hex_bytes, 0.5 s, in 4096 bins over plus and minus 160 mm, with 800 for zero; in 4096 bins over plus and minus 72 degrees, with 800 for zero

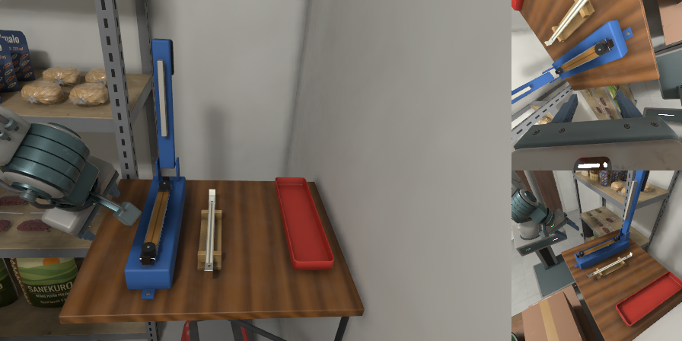R -241 397 475, -9 81 58, -32 53 -78, 72. Base. Camera 575, 4 53 85, 100 -7 0

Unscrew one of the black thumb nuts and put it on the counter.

9987A588D6BE91149B6D5800800800
